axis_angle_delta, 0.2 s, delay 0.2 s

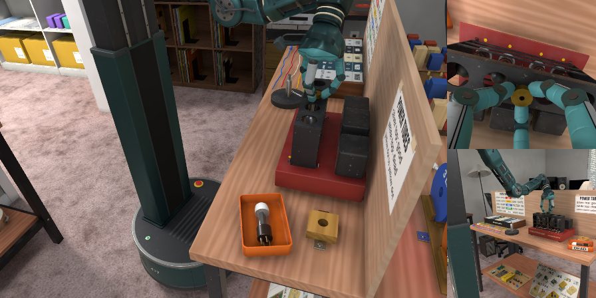R 524 -30 194, 0 -1 -100, 7 100 -1, 21, tips 0 -18 152, 16 9 152, -16 9 151. Camera 712 -711 558, -45 65 -61, 85 53 -6

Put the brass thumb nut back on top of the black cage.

position: 0.1 0.1 -0.1; rotation: -0.03 -0.01 1.00 2.6; gripper: 2.4; thumb: 0.0 -0.2 0.0; index: 0.2 0.1 0.0; middle: -0.1 0.1 0.0
